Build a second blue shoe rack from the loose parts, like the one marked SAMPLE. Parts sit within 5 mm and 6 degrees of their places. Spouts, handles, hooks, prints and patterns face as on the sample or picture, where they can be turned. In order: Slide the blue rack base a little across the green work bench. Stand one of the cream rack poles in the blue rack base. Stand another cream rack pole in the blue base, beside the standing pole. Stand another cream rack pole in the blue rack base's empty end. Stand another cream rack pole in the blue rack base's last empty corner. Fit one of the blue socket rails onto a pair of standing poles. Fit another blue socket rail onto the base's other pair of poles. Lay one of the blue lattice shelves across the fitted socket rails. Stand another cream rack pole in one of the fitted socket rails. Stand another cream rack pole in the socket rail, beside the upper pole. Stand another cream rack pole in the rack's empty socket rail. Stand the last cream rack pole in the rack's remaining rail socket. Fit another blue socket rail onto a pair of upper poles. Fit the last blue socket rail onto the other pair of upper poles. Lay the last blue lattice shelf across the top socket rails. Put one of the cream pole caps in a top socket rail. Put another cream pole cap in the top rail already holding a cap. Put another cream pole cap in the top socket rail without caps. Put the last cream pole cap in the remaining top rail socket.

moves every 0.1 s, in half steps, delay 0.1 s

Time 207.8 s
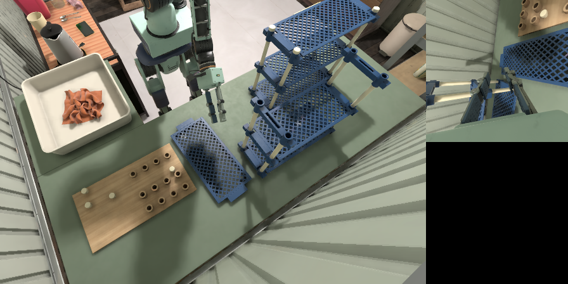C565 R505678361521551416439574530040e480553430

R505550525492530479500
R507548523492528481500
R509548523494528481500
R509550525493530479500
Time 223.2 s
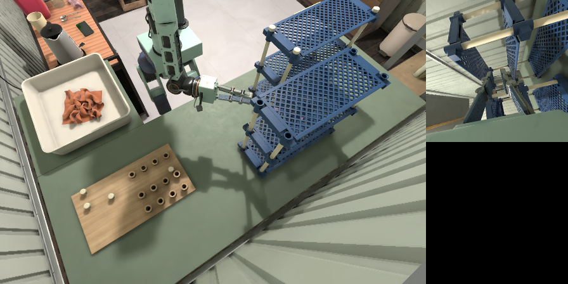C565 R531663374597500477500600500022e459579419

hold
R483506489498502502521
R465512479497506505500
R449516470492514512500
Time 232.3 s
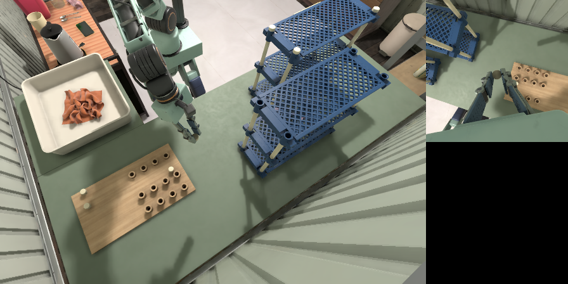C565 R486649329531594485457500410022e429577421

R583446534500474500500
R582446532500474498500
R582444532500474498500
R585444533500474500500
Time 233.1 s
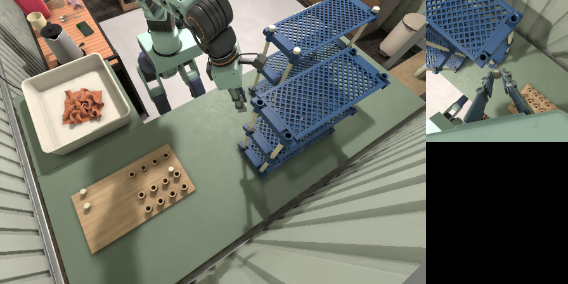C565 R523625344534594498496500400022e447581413

R556488521
R532504514500498498500
R513508503
hold
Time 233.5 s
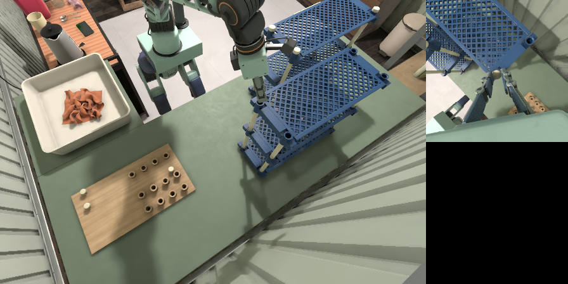C565 R535622349535594501503500400022e456584412

R500500500
hold
hold
R500512502
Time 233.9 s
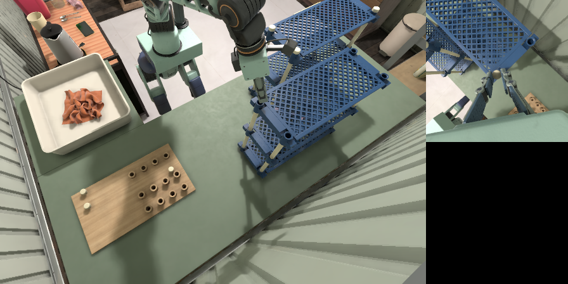C565 R535622349535594501503500400022e456584412

R500522502502500502500
R500520500
R500516500
R500516500
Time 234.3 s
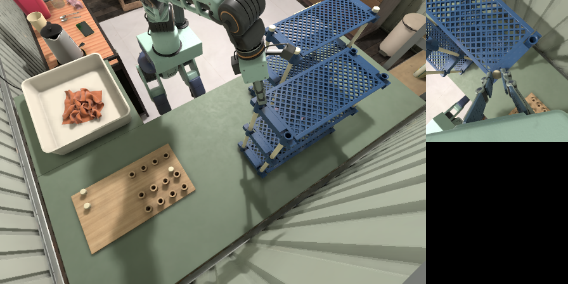C565 R536625350535594502503501400022e455584411

R500516500
R500518498
hold
hold
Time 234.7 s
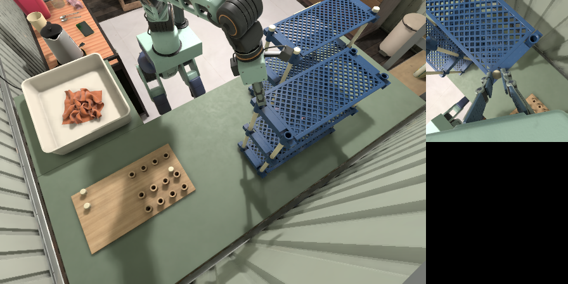C565 R536627350536593501503500400022e454583412

R500524498
R499534496503500505500
R501540496
R503548493504498507500
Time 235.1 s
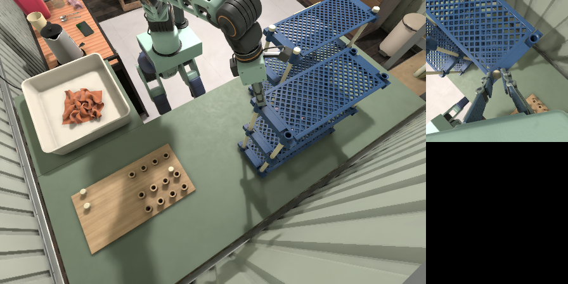C565 R535627350536593502503501400022e454584412

R501546494
R501538494503500505500
hold
hold
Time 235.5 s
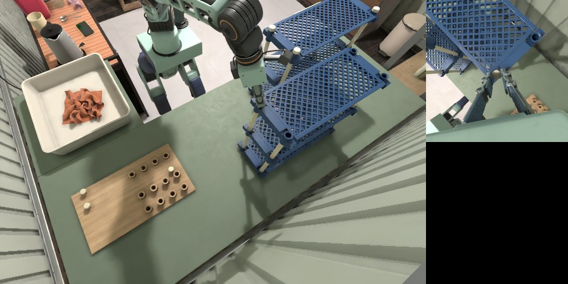C565 R535629350535594502504501400022e454584411

R500520498501500504500
R500506500500500502516
R500504500
R500502500498500500500
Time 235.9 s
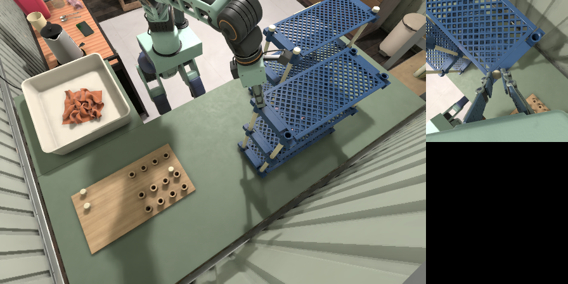C565 R535629350535594502504501400025e454584412

hold
R500498500
hold
hold
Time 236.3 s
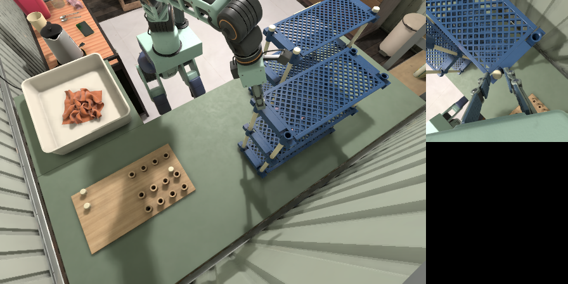C565 R535629350535594502504500400038e453583412

hold
R500486500
R498472498
R482476494500502500500
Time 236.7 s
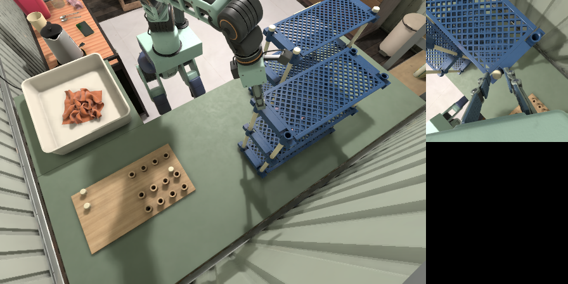C565 R535628350535594502504500400038e454583412

R462490486500504500500e475498497
R435510475500508498500e450488504
R417530466497514496504e432480518
R409542464497520496500e430476529
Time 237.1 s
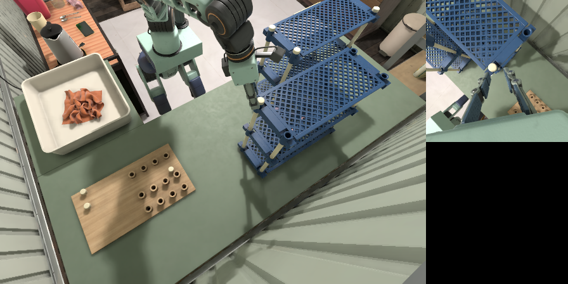C565 R527626347535594500500500400038e449582412

R408546462497524495500
R408548462495524495500
R409548464495524497500
R411548464497524496500
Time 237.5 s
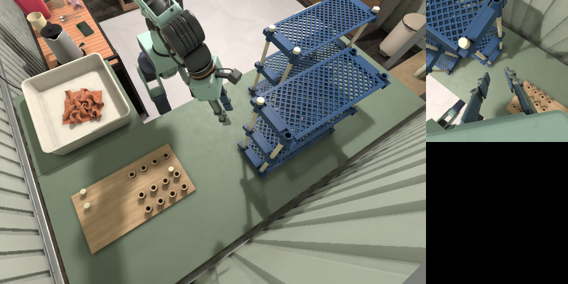C565 R507636338538592491484497401042e435577419

R411548464497524496500
R409548464495524495500
R411546466495524495500
R411548464495524497500
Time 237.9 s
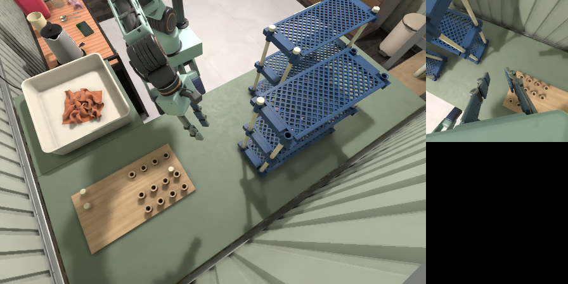C565 R487647330539590481465495406042e426575424

R410548462495526497500e464508504
R406548463497526496500
R407548465497524495500
R409548464495524495500
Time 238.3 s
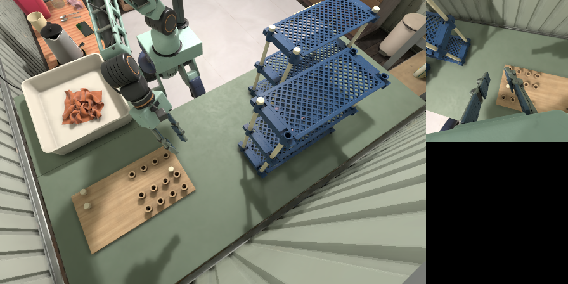C565 R467657322537588471448494415042e418577425

R411548464495524497500
R411548464495524497500
R410548462495526497500
R409548464495526497500
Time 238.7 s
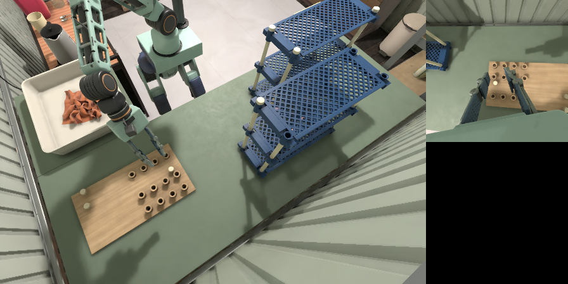C565 R447668314535586462433494426042e410581423

R409548464495526497500
R409548464495524495500
R411548464495524495500
R404550463495526497500
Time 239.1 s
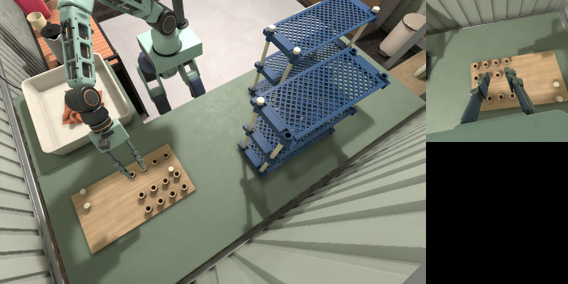C565 R427678306530583453420494440042e403587420

R409548464495526497500
R409548464495526495500
R408548462495526495500
R406548463495524497500
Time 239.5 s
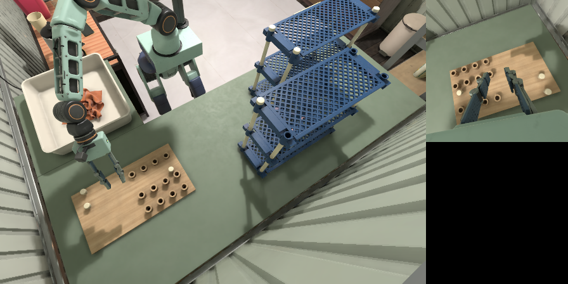C565 R406689298523581446410496456042e396596415

R409548464495524497500
R409550464495526495500
R411550464495526497500
R413554465495522497500
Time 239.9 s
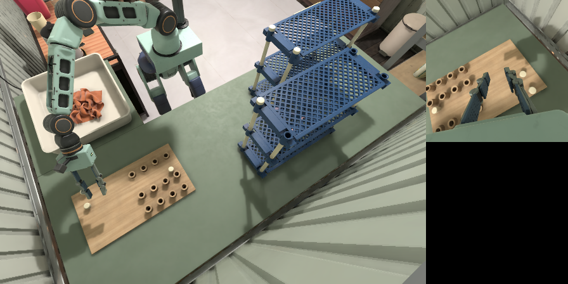C565 R386700290515578440404499474042e390608410

R422556468495518497500
R444550479
R471538488498504500500
R489520494
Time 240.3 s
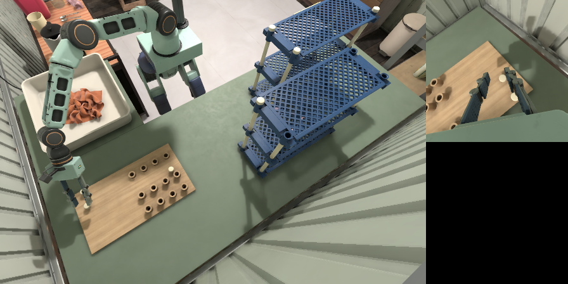C565 R369712283510577437401501486042e386623404

hold
hold
hold
R500512500
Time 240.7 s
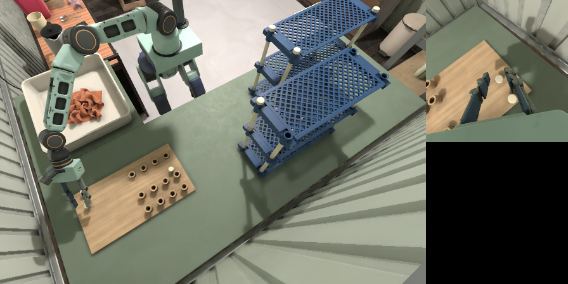C565 R368715282509576436401500487042e386625404

R500524500
R500532500
R500530500
R500524500
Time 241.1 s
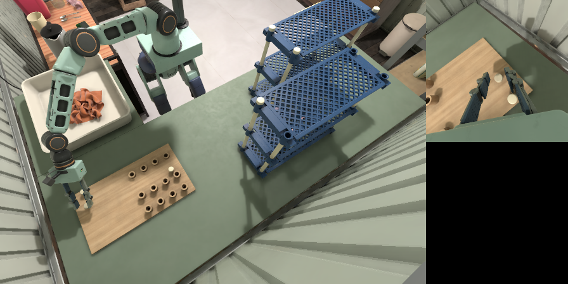C565 R368719282509576436401500487042e386628403

R500514500
hold
hold
R500500500500500502460
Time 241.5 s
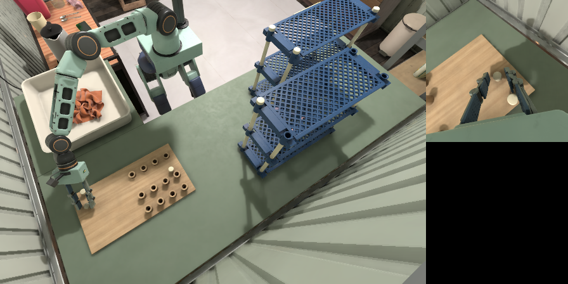C565 R368723282509576436401500487042e385631403

R500500500500500502460
R502500500500500500460
hold
hold
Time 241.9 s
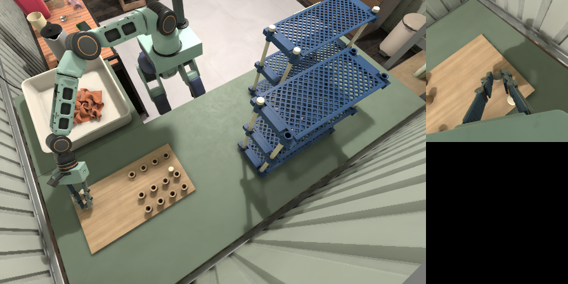C565 R368722282508576436401500487023e386630403

hold
hold
hold
R500484500
R502466502
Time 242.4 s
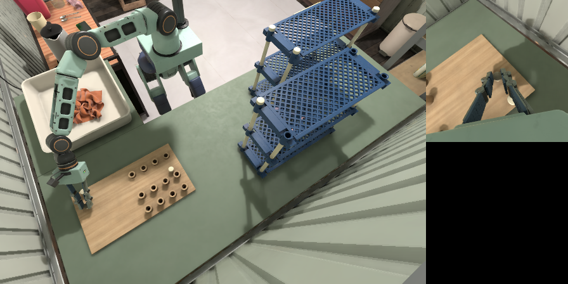C565 R368723282508576436401500487022e385630403

R519448504
R542438507
R566436513502498500500
R583440517502496500500
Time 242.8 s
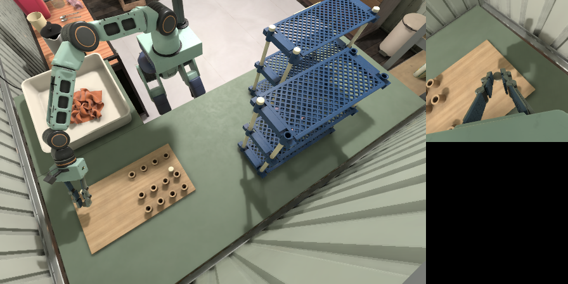C565 R372712283508576436401500487022e388620405

R592446521500496500500
R594450521500496500500
R596450519500494500500
R598452518502494500500
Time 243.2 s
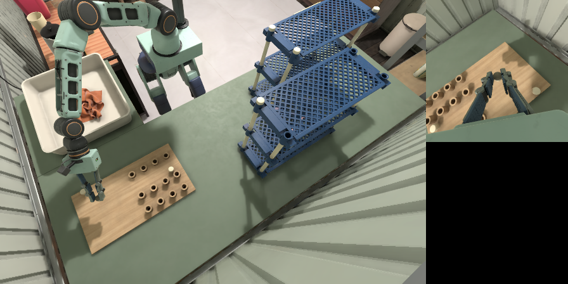C565 R392700288509576436401499485022e396603408

R594454521502496498500
R594452521502496498500
R596450519500496500500
R596452519500496500500
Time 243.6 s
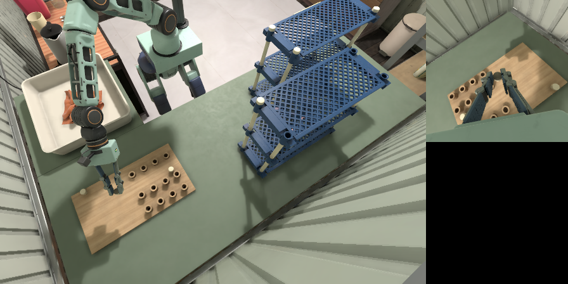C565 R413689292512576436402500481022e408591412

R598452520500494500500
R596450521
R596450519502496500500
R594452519502496500500
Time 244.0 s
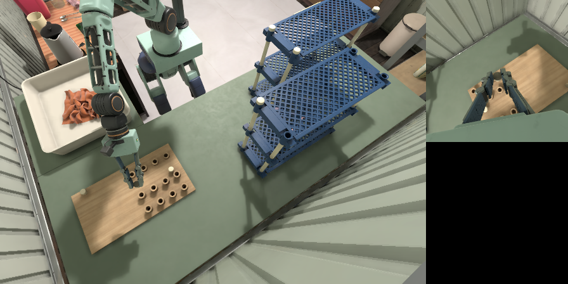C565 R434678296514576437402500478022e421581417

R592454519500494500500
R596452521
R596452521500496500500
R594452519502496500500
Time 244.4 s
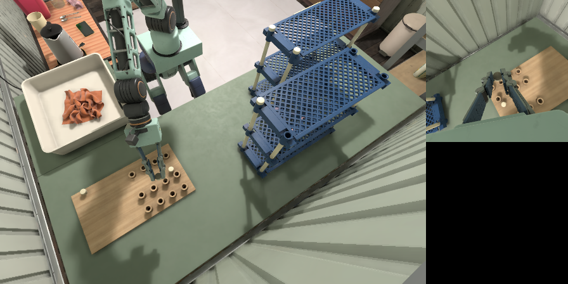C565 R456667301516576437403500475022e434575423

R592452519502496500500
R596450519500496500500
R596452519498496500500
R594452519500494500500
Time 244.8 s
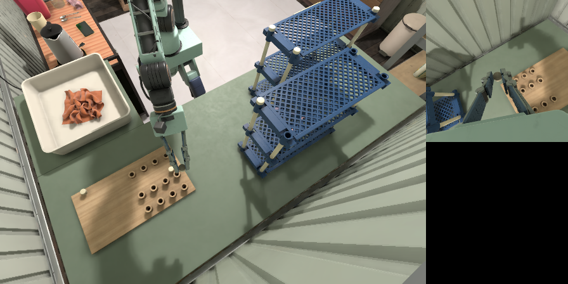C565 R477656305518577438404500472022e445571429

R594452521
R596452521500496498500
R598452520500496500500
R594452519500496500500
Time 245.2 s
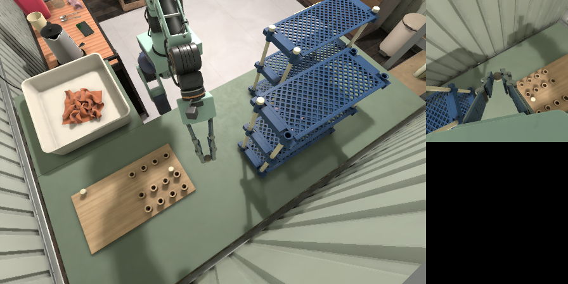C565 R498646310520576439405500469022e453570432

R594454519500496500500e524504497
R596452521500494498500e525508495
R594452519e534510495
R594452519500496500500e537514492
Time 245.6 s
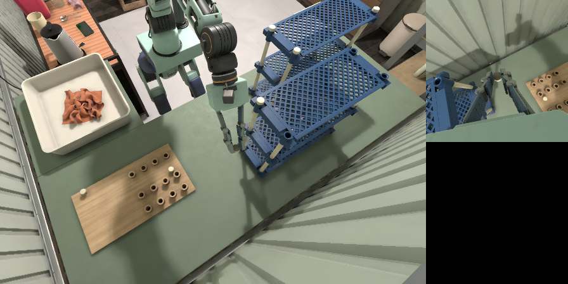C565 R519635315522577440406500466022e459571432

R596452519498496500500
R594456519498496498500
R594460521500496498500
R588470518500496500500
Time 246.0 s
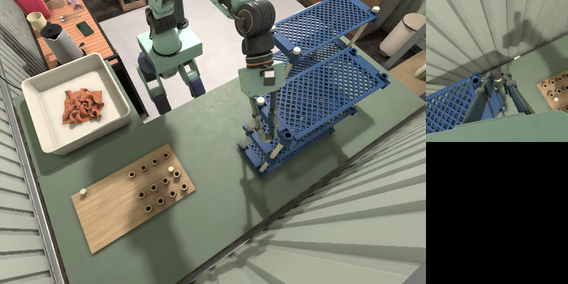C565 R540624319524576440407500464022e469575430

R566490513
R539508508
R515508501
R504502499
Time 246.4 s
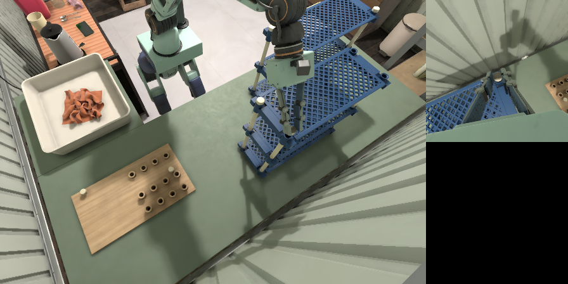C565 R555622322524577440407500462022e477581427

hold
R498502500
hold
hold
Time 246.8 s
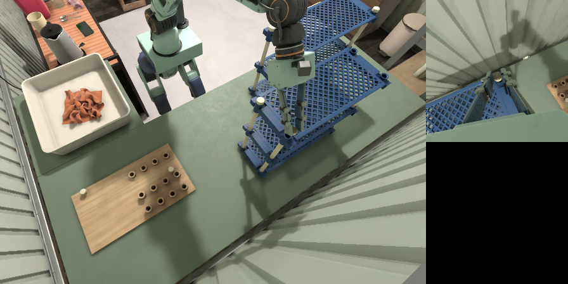C565 R555622322525576440408500462022e477581427

R500504498
R499510496
R499514496
R500512498
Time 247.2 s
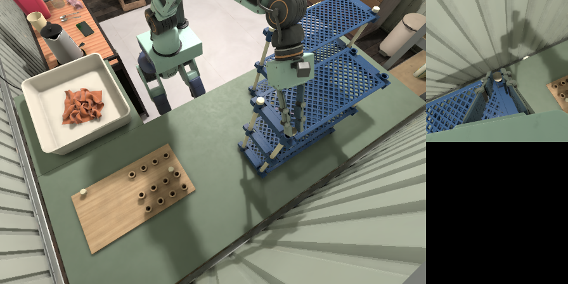C565 R555623322525576440408500462022e477581427

R500512500
R500514500
R500522500502500502500
R502534498
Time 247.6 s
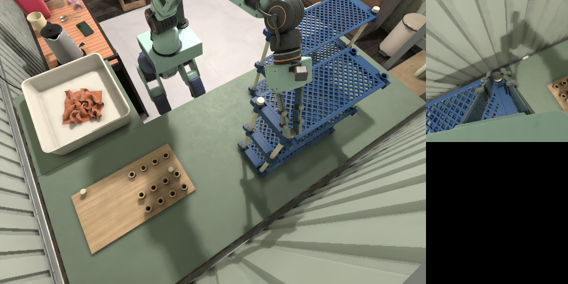C565 R555625322525576440408500462022e477580427

R502538498505500503500
R502542500
R502554498507500505500
R504564497509502506500
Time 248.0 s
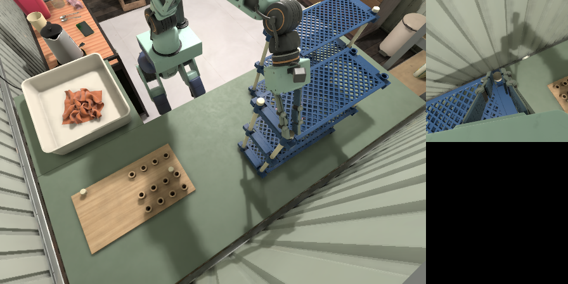C565 R555627322525576440408500462022e477580427

R503564495
hold
hold
R502530500507500503500
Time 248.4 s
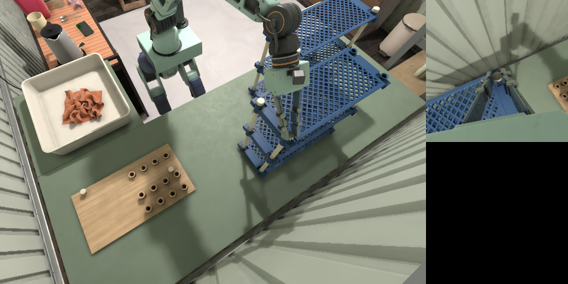C565 R555628322524576440407500462022e478581427

R502510500504500501516
R502504500502500500500
hold
hold
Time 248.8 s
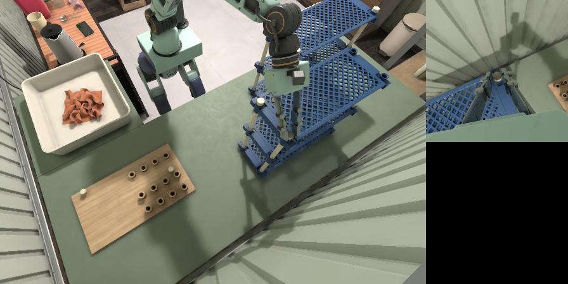C565 R555629322524576440407500462029e477580428

hold
R500500500
hold
hold
R500486500
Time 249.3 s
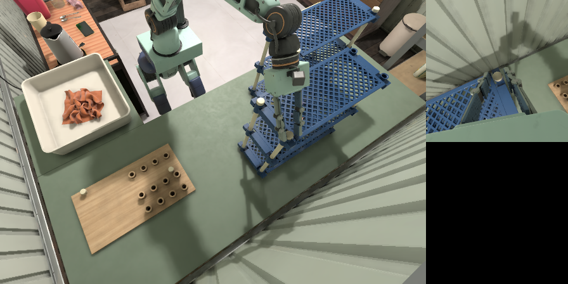C565 R555629322525576440407500462038e477580427

R498472498
R483470495
R463478489
R435492481
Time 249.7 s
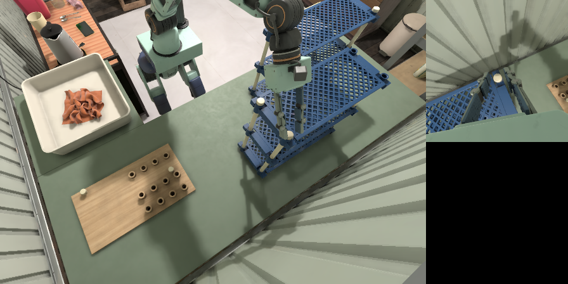C565 R553624321524576440407500462038e476580427

R411508476500502500505
R402518474
R401524476500504500500
R401530478
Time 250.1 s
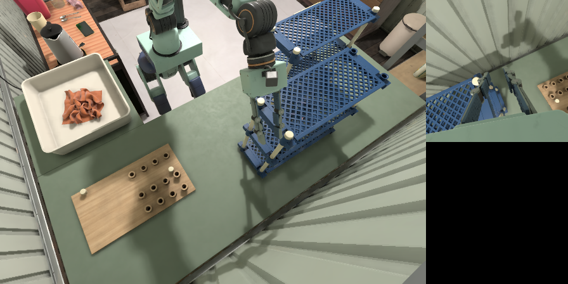C565 R536625316524576440407500463038e467575429

R401534478500504502500
R402534480502506500500
R405534483
R403538484500504502500
